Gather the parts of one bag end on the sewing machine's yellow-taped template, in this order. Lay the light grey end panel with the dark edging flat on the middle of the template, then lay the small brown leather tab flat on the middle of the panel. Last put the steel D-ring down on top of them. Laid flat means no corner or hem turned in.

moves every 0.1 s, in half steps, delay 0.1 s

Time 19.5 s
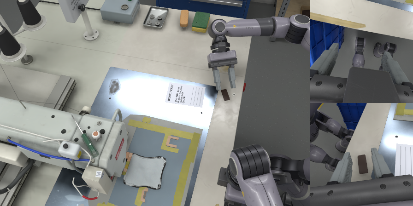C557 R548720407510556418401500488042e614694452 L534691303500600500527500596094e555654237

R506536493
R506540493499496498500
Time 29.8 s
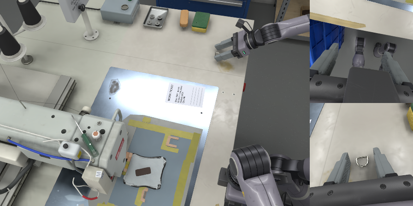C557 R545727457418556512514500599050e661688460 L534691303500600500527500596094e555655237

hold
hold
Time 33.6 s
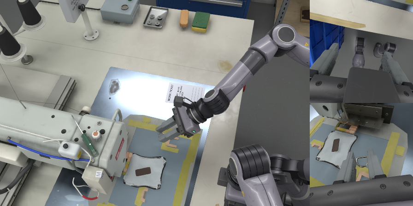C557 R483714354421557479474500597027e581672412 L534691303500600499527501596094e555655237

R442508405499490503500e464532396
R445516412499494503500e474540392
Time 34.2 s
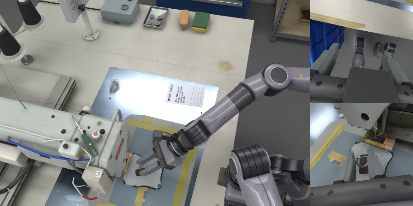C557 R471720333421556475470500595027e575683386 L534691303500600499527500596094e555655237

hold
hold
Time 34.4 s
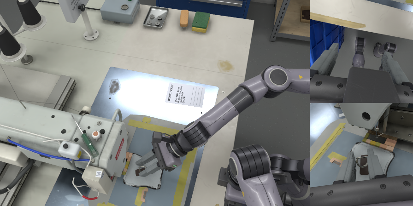C557 R471719333421556475470500595027e575683386 L534691303500600500527500596094e555655237

hold
R500500500
R498506501
R494516501
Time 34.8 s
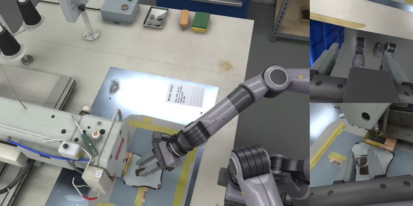C557 R471720333421556475470500595027e575683386 L534691303500600500527500596094e555655237

R494524501
R496524500
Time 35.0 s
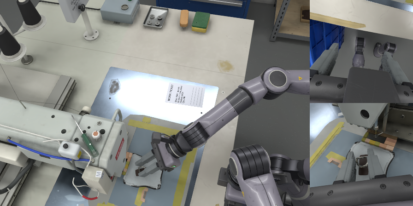C557 R470722333421556475469500595027e575685384 L534691303500600500527500596094e555655237

R496516502
R498506501
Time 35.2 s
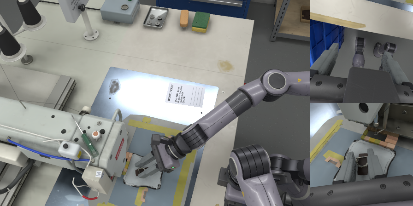C557 R470724333421556475470500595027e575686384 L534691303500600500527500596094e555655237

R500502500500500500513
R500498500
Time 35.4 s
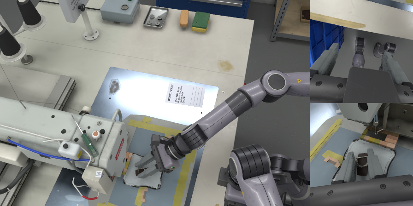C557 R470724333421556475470500595027e575686384 L534691303500600500527500596094e555655237

hold
hold
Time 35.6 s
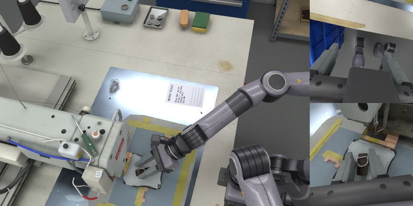C557 R469724333421556475470500595040e575686384 L534691303500600500527500596094e555655237

hold
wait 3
R503480503
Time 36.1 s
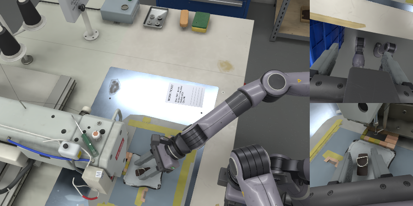C557 R470724333421556475470500595040e575686384 L534691303500600500527500596094e555655237

R506458508500500500530
R517434530
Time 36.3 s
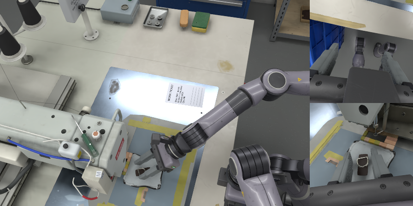C557 R470720334421555475470500595040e575683386 L534691303500600500527500596094e555655237

R531426552
R545426574
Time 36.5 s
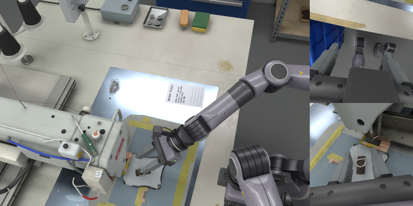C557 R473712339421555475470500595067e576677394 L534691303500600500527500596094e555655237

R554436586
R557446593
